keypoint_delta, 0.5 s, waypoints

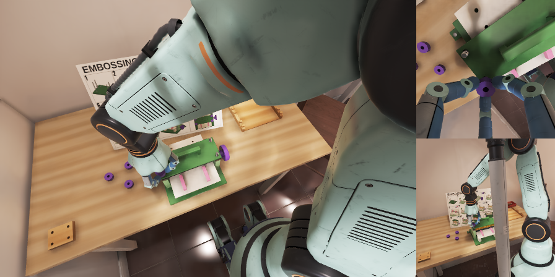R -132 499 184, 0 100 0, 74 -1 -67, 21, tips 0 -18 146, 17 9 146, -16 9 146. Base. Head -22 60. Camera 642, 0 87 50, 100 0 0

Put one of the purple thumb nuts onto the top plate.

R500507500511501490489501510t500512494i485491491m515492493 B500500500 E500499
